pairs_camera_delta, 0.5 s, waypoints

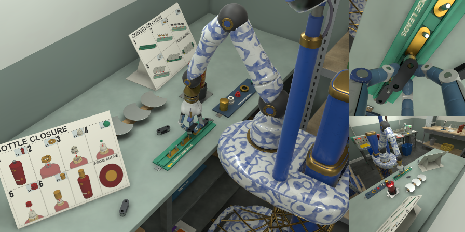R 71 48 1815, 1 77 63, -81 -37 47, 20, tips 0 -20 146, 14 10 145, -14 9 145. Base. Camera 1253, 0 -77 -64

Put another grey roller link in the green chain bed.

position x=-1 y=+9 z=+7 rotation rx=+0.0 ry=-0.2 rz=-0.1 grip=-15 thumb thumb_x=+0 thumb_y=+6 thumb_z=-2 index index_x=-3 index_y=-6 index_z=-3 middle middle_x=+2 middle_y=-4 middle_z=-1
